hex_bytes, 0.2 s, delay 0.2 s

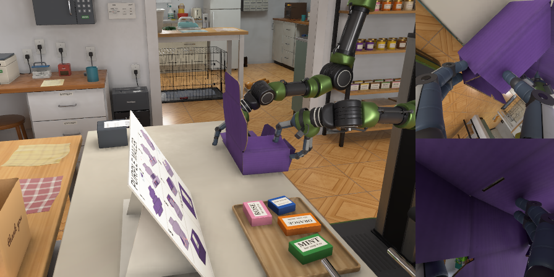R 74 519 1292, -30 78 -55, 88 1 -48, 97, tips 0 -57 145, 12 57 146, -12 56 147. L 249 462 1128, -42 82 39, -73 -56 39, 60, tips 0 38 145, 12 -35 147, -12 -43 146. Base. Camera 545, 0 36 93, 100 1 0

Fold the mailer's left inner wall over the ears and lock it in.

8008008008008008003DF8008008008008008008008008007FC84580C8DB7E288B99A80083E8058007CA80E8007CE800800800800
